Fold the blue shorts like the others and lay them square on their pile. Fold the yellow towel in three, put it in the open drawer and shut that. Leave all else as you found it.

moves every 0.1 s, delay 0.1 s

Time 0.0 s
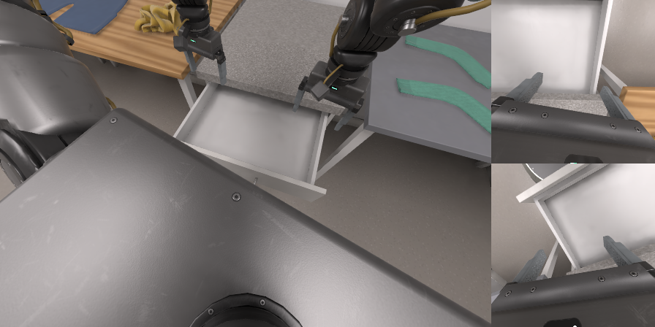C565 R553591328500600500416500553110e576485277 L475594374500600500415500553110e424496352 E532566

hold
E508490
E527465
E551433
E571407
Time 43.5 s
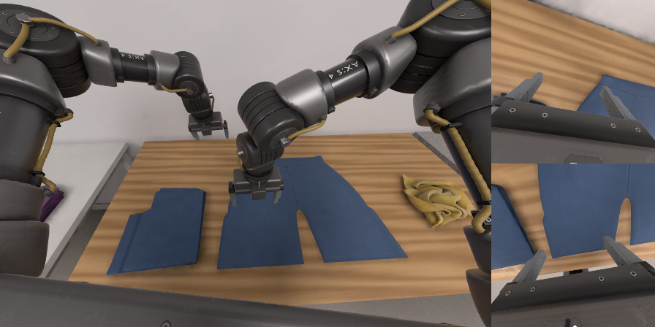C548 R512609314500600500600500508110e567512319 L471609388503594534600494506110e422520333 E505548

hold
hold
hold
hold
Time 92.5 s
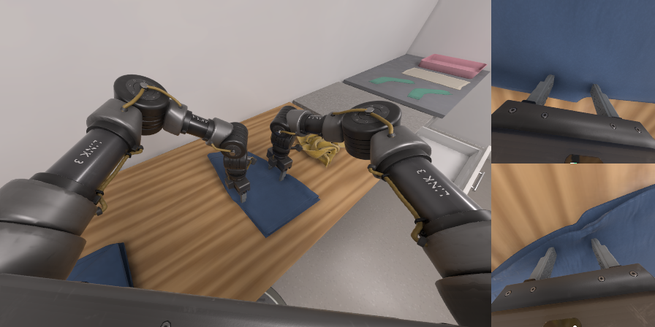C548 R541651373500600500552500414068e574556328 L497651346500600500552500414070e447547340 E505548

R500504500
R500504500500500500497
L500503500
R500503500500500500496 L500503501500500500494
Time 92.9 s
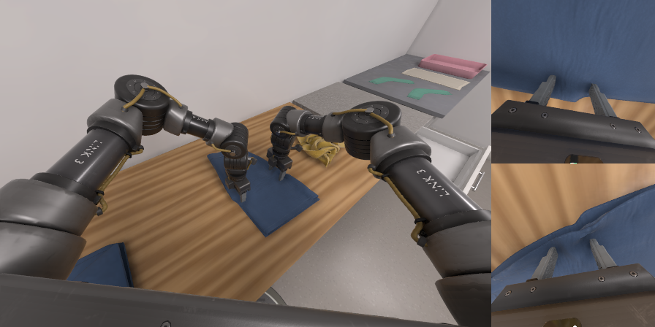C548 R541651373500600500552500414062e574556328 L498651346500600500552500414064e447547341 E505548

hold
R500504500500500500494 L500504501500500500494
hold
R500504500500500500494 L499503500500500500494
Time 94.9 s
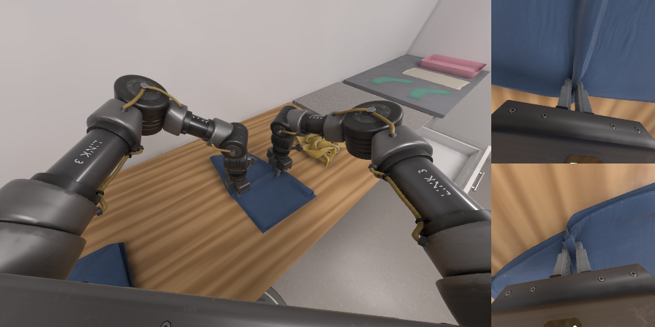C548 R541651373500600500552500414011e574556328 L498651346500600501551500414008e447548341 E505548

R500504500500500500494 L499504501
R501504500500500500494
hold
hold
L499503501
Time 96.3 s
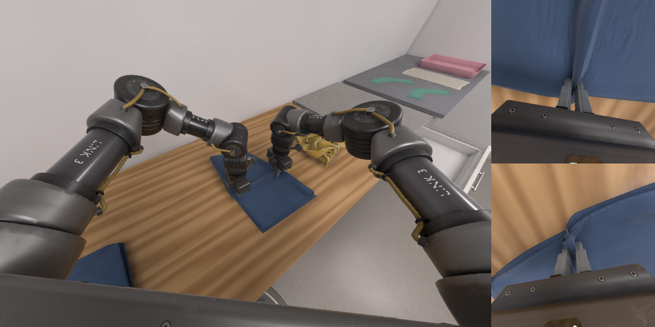C548 R541651373500600500552500414011e574556328 L498651346500600500551500414008e447548341 E505548

L499503501
hold
hold
hold
L500504501
hold
hold
hold
hold
L499503501
hold
hold
hold
L499504501
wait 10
L499503501
hold
L500504501
hold
hold
L499503501
hold
hold
L499504501
hold
hold
hold
L499503501
hold
hold
hold
L500504501
hold
hold
R501500501 L499499501
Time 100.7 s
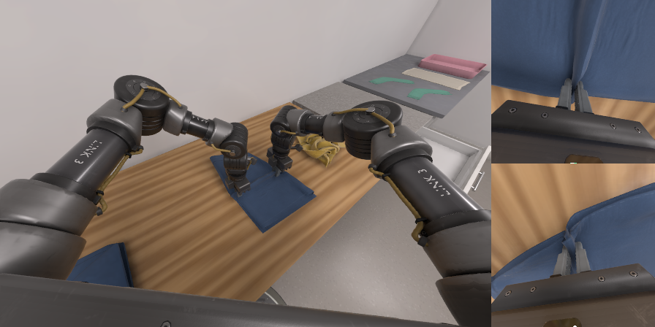C548 R541651373500600500552500414011e574556328 L498651347500600501551500414008e447548341 E505548

R501495501 L499494501
R501489501 L499488501
R500484500500500500495 L500482500500500501500
R500479500 L500477500
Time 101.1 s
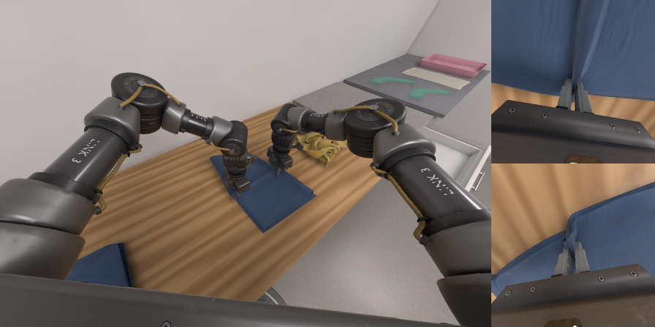C548 R541649372500600500552500414008e575554328 L497649346500600500551500414008e446546340 E505548

R500476500 L500475500
R501476500 L500476500499500500500
R501478500 L500478500
R500482500 L499482500
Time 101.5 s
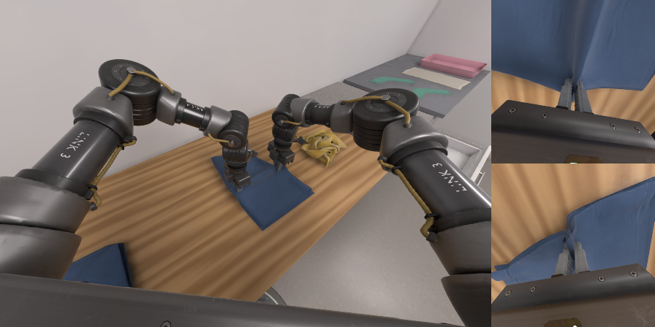C548 R541640372500600500552500414008e576549328 L497640346500600500551500414008e445540339 E505548

R500486500 L500486500
R500492500 L500492500
L500496500
R500499500
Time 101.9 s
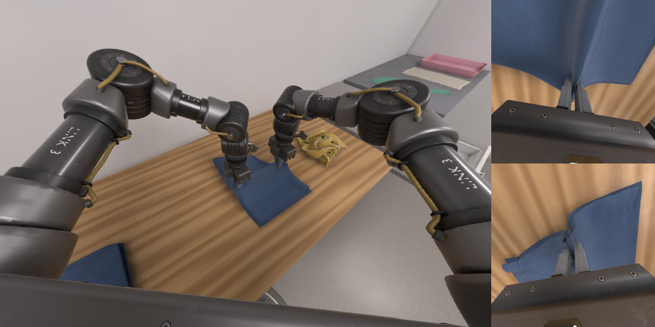C548 R541635372500600500552500414008e577545327 L498635346500600500551500414008e445536339 E505548

hold
hold
R500493500 L500494499
R500486500 L500487499
R500481499 L500482499
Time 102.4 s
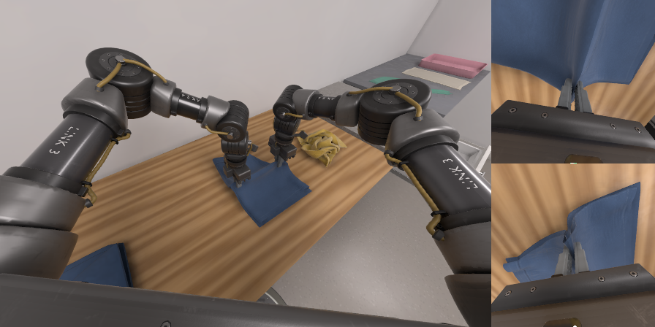C548 R541634372500600500552500414008e577544327 L497634346500600499551500414008e444535339 E505548

R500481498e499482498 L500481499
R500480499500500499500e496477497 L500479500
R500478500 L500478499
R500476500 L500477499
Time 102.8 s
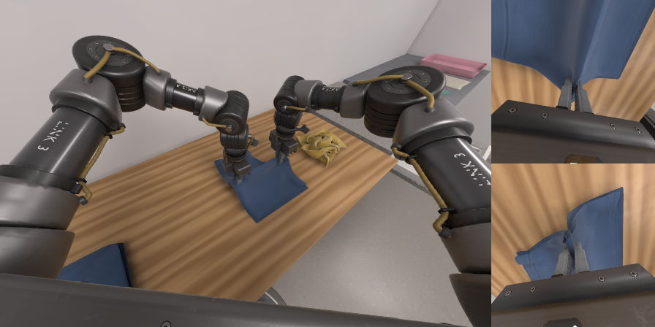C548 R541627372500600500552500414008e577538326 L497627346500600500551500414008e443530338 E505548

R500474500 L500476499
R501473499e497479496 L500473500
R500470499e496474494 L500471500
R500469499499500500500e495474493 L500469499501499500500
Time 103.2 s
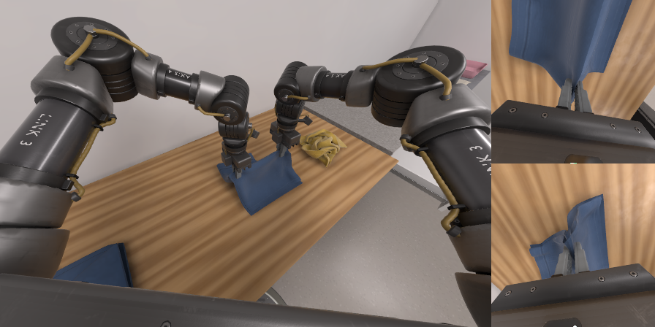C548 R541617372501600500552500414008e576531325 L497618346500600500551500414008e442524336 E505548

R499466499 L499467499
R499463500 L499463500e497473489
R497460501e489471490 L498460500e496471487
R493456503500498500500e481469488 L495456501499498500500e495465483
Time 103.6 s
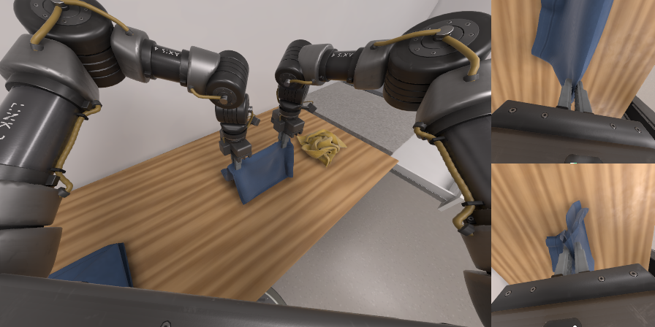C548 R541605372500600500552499414008e575521322 L497605346500600501552500415008e441515333 E505548

R489454504500497500500 L491455501499497500500e493462479
R485458506500496500500 L487459501500496500500
R482467507500496500500 L486466501500496501500
R480478508501496500500 L484478503501496501500
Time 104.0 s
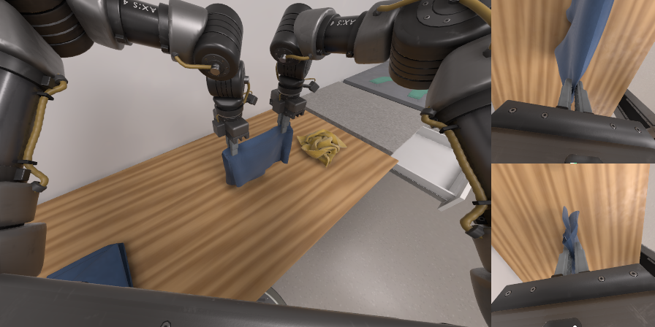C548 R537588374500600500554500416008e566511318 L495588347500600500555500416008e438502326 E505548

R478487509502495501500 L483486504501495502500
R475492510503495503500 L480492503503495503500e491488491
R471493511505494505500 L478493503505494505500e495483487
R468493511507494506500 L476493503507494507500e496483486
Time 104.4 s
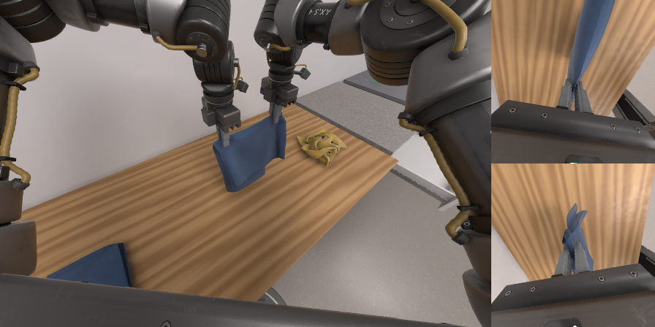C548 R529582377499600502559502420008e555510316 L488582348498600502560503420008e434497322 E505548

R465494511508493507500 L474494503508494508500e497487489
R463494513509493509500 L472494504509493509500e497488490
R461495514510493510500 L470495504509493509500e501485488
R461495513510493511500 L470496504510493510500e505482485
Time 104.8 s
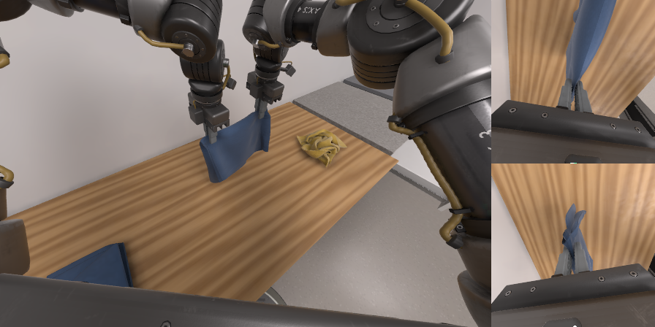C548 R515580382490599511565515426007e551511317 L478580349488599511565516426008e432492318 E505548

R461496512510493511500 L470496503510493511500e507484486
R462495512511493511500 L471495503510494511500e507489490
R462496512511494511500 L471495503510494511500e506493493
R464496512510494510500 L472497504510494510500e507494495
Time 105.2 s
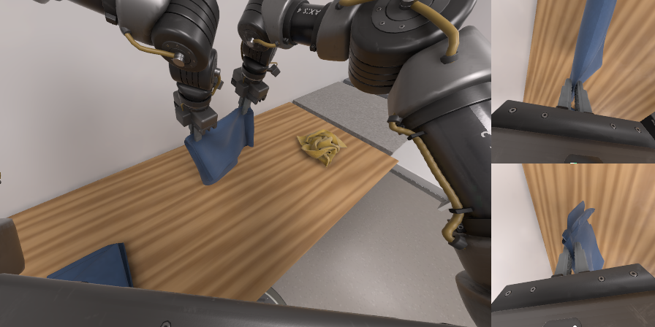C548 R500578387475594522569533435007e553513318 L467578351474594522568534436008e434486313 E505548

R465497511510494510500 L473497503510494510500e511492492
R467497510510494510500 L476497503509494509500e515489490
R469497508509495510500 L477497501509494509500e515492492
R471497508508495509500 L478497501508495509500e512496496
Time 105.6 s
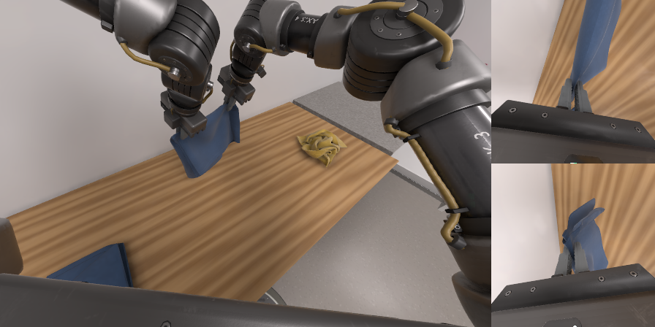C548 R487577391462587531568550446007e554517319 L456577352460586531568550446008e438483310 E505548

R472497508508495508500 L478498501508495508500e509499499
R472498508508495508500 L479498503507495508500e510500500
R474497508508496507500 L481498502507496507500e513498497
R484498505505497505500 L488498500505497505500e511497497
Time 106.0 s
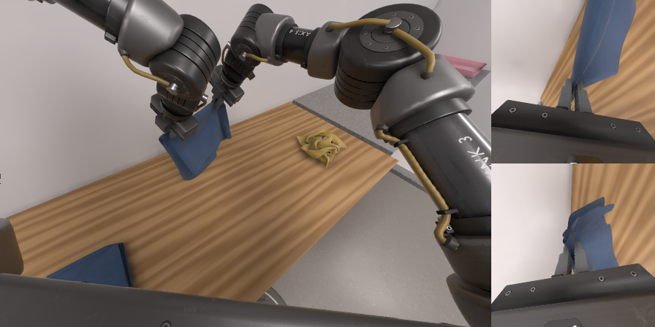C548 R476576395450579537565562456007e552521321 L448577353449578537565563457008e441482309 E505548

hold
hold
hold
hold
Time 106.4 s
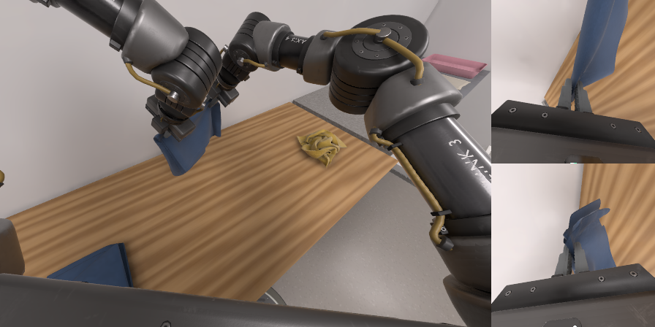C548 R472576396446575539564566460007e551523321 L445576354445574539563567462007e444482308 E505548

hold
hold
hold
hold
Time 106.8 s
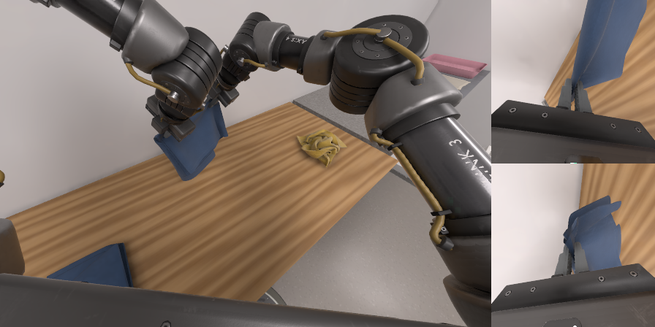C548 R472576396446575539564566460007e551523321 L445576354445574539563567461008e444482308 E505548

L500499500
hold
hold
hold
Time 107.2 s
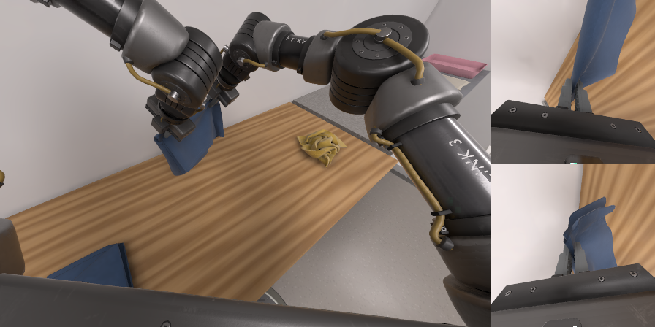C548 R472576396446575539564566460007e551523321 L445576354445574539563567461007e444482308 E505548

hold
hold
hold
hold
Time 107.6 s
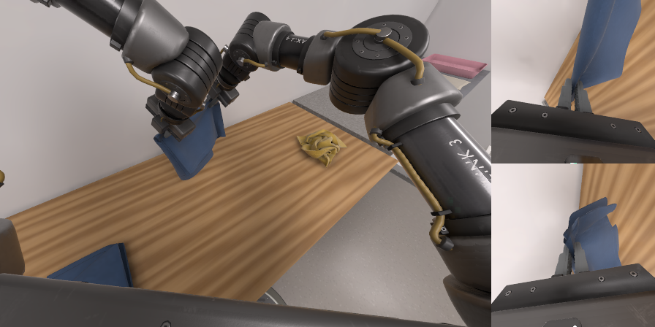C548 R472576396446575539564566460007e551523321 L445576354445574539563567461007e444482308 E505548

hold
hold
hold
hold
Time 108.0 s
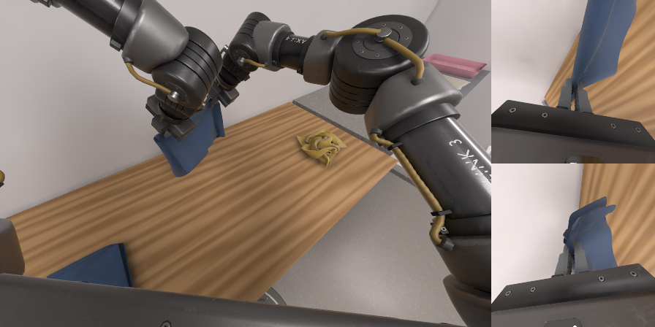C548 R472576396446575539564566460007e551523321 L445576354445574539563567461007e444482308 E505548

hold
hold
hold
hold
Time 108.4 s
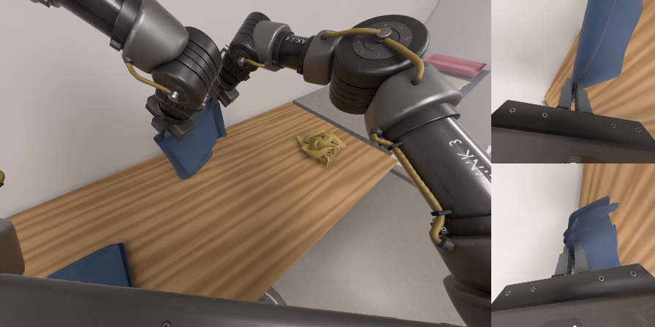C548 R472576396446575539564566460007e551523321 L445576354445574539563567461007e444482308 E505548

hold
hold
hold
hold
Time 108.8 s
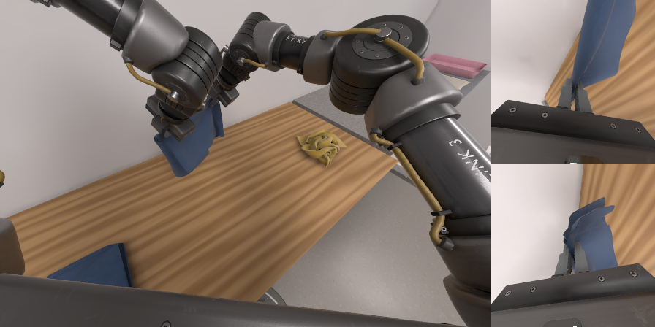C548 R472576396446575539564566460007e551523321 L445576354445574539563567461007e444482308 E505548

hold
hold
hold
hold
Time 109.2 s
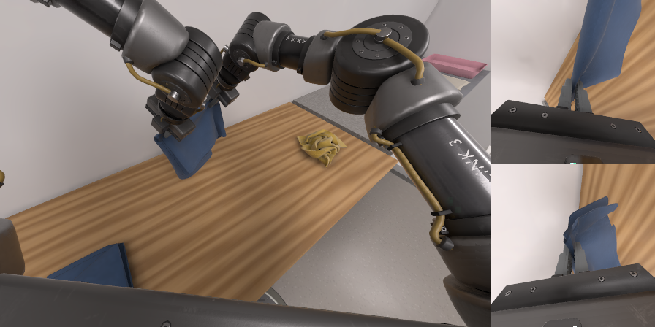C548 R472576396446575539564566460007e551523321 L445576354445574539563567461007e444482308 E505548

hold
hold
hold
hold
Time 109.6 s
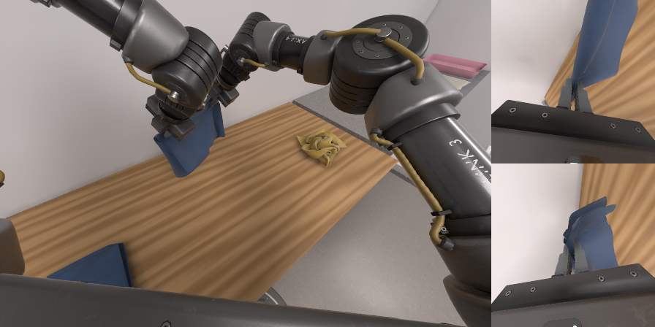C548 R472576396446575539564566460007e551523321 L445576354445574539563567461007e444482308 E505548

hold
hold
hold
hold
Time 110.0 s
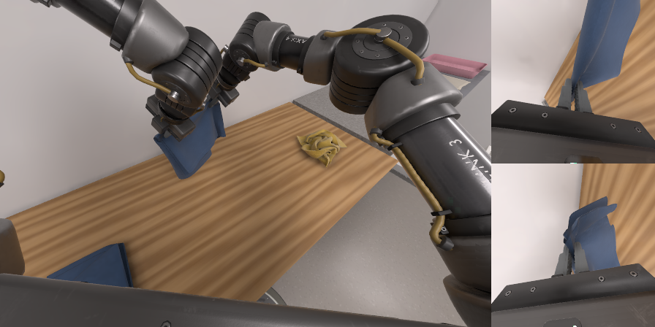C548 R472576396446575539564566460007e551523321 L445576354445574539563567461007e444482308 E505548

hold
hold
B500500502
B500500506
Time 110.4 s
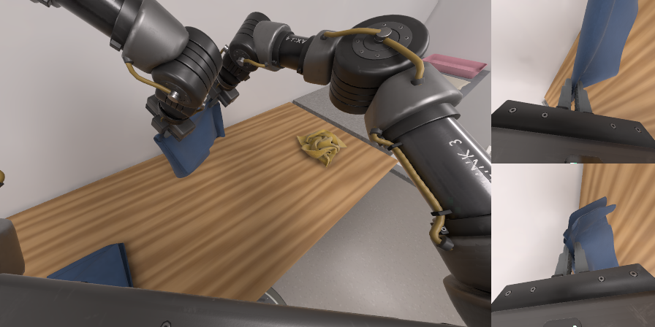C548 R472576396446575539564566460007e551523321 L445576354445574539563567461007e444482308 E505548

B500500513
R499500499501500500500 B500500521
R498500499 L498500499 B500500528
B500500535
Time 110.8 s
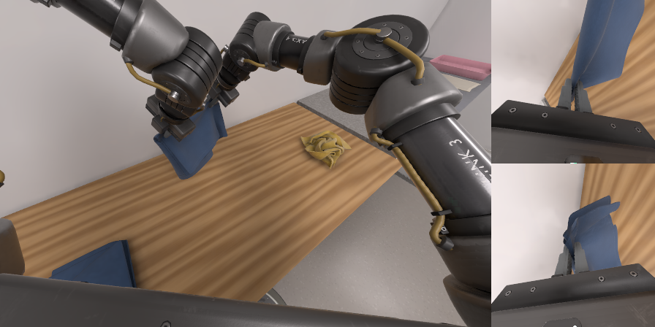C548 R472576396446575539564566460007e551523321 L445576354445574539563567461007e444482308 E505548

B500500542
R499499500 L499499499 B500500548
B500500553
R499499499 B500500558
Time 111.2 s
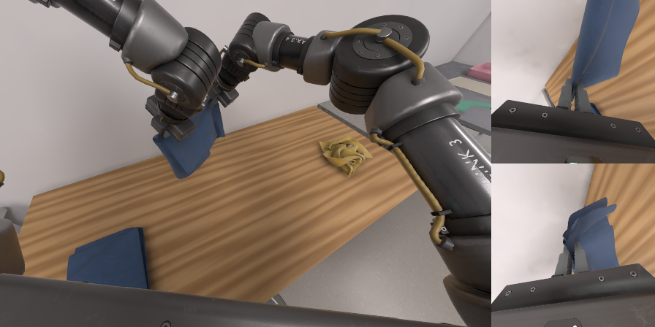C548 R471576396446575539564566461007e551523321 L444576354445574539563567461007e444482308 E505548

B500500564
R499499499 B500500568
B500500573
L499499498 B500500576
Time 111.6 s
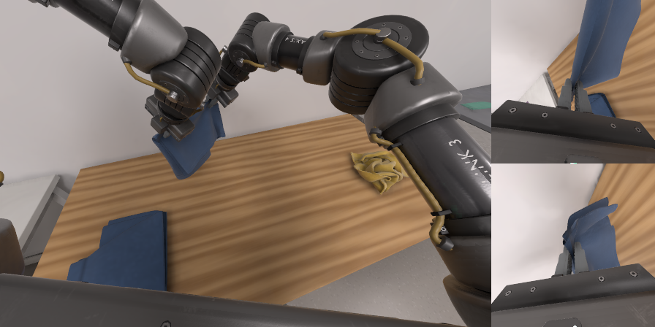C548 R471576396446575539564566460007e551523321 L444576354445574539563567461007e444482308 E505548

B500500579
B500500583
B500500585
R499499499 B500500586
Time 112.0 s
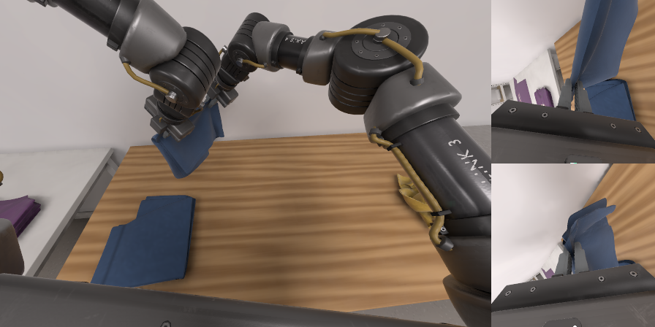C548 R471576396446575539564566460007e551523321 L444576353445574539563567461007e443481308 E505548

B500500587
B500500587
B500500588
B500500586
